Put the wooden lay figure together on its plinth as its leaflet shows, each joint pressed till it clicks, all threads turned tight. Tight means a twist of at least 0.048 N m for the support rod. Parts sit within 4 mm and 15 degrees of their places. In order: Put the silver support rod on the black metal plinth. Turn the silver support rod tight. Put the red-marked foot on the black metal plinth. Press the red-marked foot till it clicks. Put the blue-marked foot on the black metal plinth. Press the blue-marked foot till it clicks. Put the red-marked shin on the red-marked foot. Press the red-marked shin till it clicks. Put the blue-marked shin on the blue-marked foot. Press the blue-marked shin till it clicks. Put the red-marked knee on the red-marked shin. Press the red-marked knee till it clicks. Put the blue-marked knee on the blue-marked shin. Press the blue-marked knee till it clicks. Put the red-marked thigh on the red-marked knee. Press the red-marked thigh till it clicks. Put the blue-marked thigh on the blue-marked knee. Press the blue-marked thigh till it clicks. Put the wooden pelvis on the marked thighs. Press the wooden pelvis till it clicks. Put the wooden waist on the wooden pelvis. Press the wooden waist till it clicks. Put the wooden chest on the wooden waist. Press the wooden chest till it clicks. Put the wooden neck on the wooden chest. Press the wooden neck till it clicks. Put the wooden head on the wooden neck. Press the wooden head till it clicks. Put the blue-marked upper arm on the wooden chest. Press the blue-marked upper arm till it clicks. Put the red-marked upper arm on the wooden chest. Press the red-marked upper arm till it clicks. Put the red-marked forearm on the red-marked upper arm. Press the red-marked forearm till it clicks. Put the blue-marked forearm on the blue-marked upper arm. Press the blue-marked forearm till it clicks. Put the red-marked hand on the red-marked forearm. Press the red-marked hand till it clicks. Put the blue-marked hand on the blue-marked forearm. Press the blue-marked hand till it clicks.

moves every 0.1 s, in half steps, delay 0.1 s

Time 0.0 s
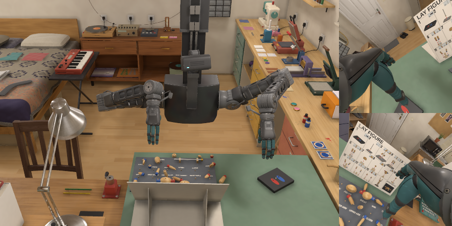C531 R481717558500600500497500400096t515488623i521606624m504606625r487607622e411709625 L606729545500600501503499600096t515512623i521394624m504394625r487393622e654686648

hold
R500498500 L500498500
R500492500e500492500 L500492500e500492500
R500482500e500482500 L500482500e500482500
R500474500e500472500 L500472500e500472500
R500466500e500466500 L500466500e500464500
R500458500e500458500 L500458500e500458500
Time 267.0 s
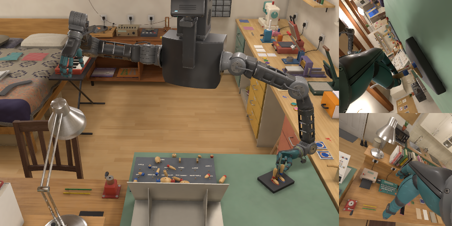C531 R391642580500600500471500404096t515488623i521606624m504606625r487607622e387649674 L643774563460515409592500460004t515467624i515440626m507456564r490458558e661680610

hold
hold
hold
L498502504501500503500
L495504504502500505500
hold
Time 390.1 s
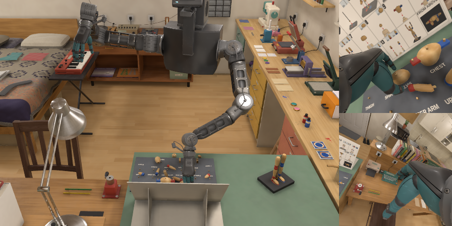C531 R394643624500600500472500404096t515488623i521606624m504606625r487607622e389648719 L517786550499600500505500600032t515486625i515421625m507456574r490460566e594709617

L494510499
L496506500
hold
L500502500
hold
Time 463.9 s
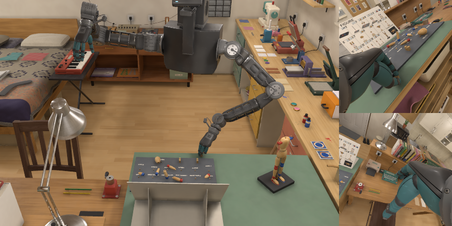C531 R394643627500600500471500404096t515488623i521606624m504606625r487607622e389648722 L542790615476597490549521585000t515465624i516443625m506457570r490459562e645703645

hold
hold
Lt501497500
Lt500499500i500501500
Lt500501500i500499500
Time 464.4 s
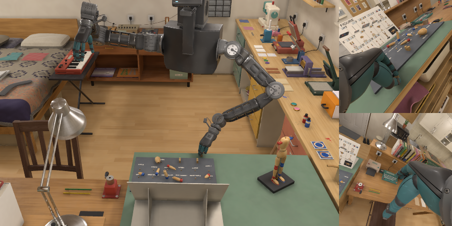C531 R394643627500600500471500404096t515488623i521606624m504606625r487607622e389648722 L542790615476597490549521585000t515465624i516442625m506457570r490459561e645703645

Lt500502500i500497500
Lt500505500i500495500
Lt500507500i499492500m500500502r500501502
Lt500505500r500501503
Lt500503500m500500502r500501503
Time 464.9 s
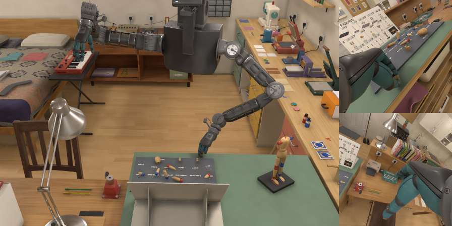C531 R393643627500600500471500404096t515488623i521606624m504606625r487607622e389648722 L542790615476597490549521585011t515471624i515435625m507457571r490459563e645703645

Lm500500502r500500503
Lt500501500m500500502
Lm500500502
L499500497506502494500
L501500494516506488500
L501498489522508485500
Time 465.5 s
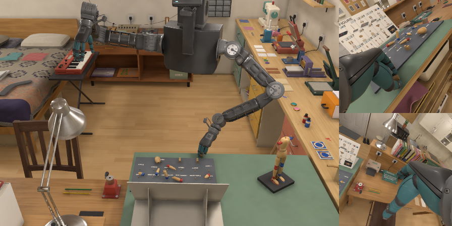C531 R393643627500600500471500404096t515488623i521606624m504606625r487607622e389648722 L542790615479598495551515585012t515473624i515433626m507457574r490459566e644702643

L503498490525510484500
L499498493518508487500
L499500497
hold
hold
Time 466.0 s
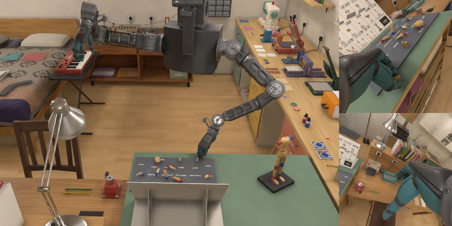C531 R394643627500600500471500404096t515488623i521606624m504606625r487607622e389648722 L543790614488599508556501583013t515473624i515433626m507457574r490459566e643698638

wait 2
L502502501
L503504499502498501500
L503508499
L500508500
hold
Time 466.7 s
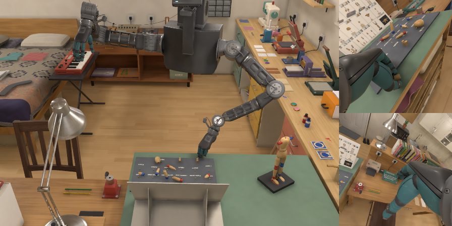C531 R394643627500600500471500404096t515488623i521606624m504606625r487607622e389648722 L543791614487599508555500583012t515473624i515434625m507457574r490459566e643699638

L500496500
hold
hold
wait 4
Lt500496500i500505500
hold
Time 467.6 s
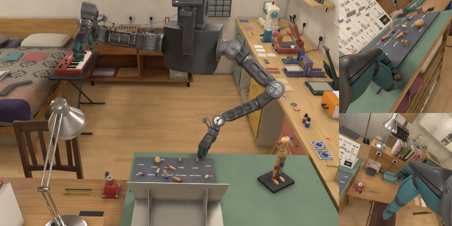C531 R393643627500600500471500404096t515488623i521606624m504606625r487607622e389648722 L543791614487599508555500583012t515473624i515434625m507457574r490459566e643699638

Lt500496500i500506500
Lt500497500i501506500
Lt500497500i501506500
Lt500497500
Lt500497499i500504498
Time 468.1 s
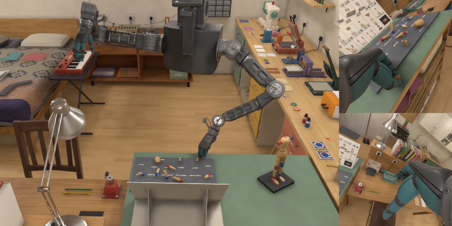C531 R393643627500600500471500404096t515488623i521606624m504606625r487607622e389648722 L543791614487599508555500583005t515468624i516441626m507457574r490459566e643699638

Lt501493498i501507497m500500497r500500497
hold
L500496500t501492498i501508498m500500497
L500490500m500500497r500500497
L500476500m500500497
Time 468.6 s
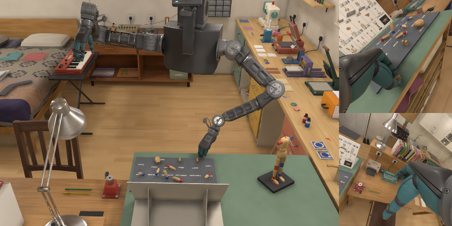C531 R393643627500600500471500404096t515488623i521606624m504606625r487607622e389648722 L543790614487599508555500583004t515468624i516442625m507456571r490459563e643698638

L500466500t500493498i501506498m500500497r500500497
L501462498m500500497r500500497
L500468500m500500497r500499498
L500480500
L500492500
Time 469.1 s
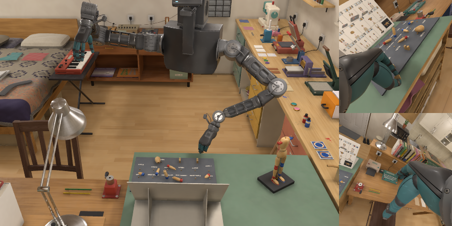C531 R394643627500600500472500404096t515488623i521606624m504606625r487607622e389648722 L543783614487599508555500584003t515467624i516442626m507456566r490459559e645695638

hold
hold
hold
L507486495496498495500
L519470490492496489500
L537450477488492480500
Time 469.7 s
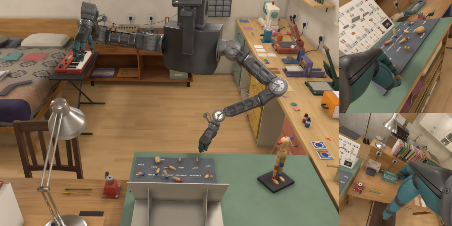C531 R393643627500600500471500404096t515488623i521606624m504606625r487607622e389648722 L544780613489599506554501584003t515467624i516442626m507456566r490458559e646693638

L554438468483488473500
L565430460481486467500
L569432460482486465500t501493499i501508498r500499499
L571434457483486464500m500499499e512464495
L573436458483484464500e508468493
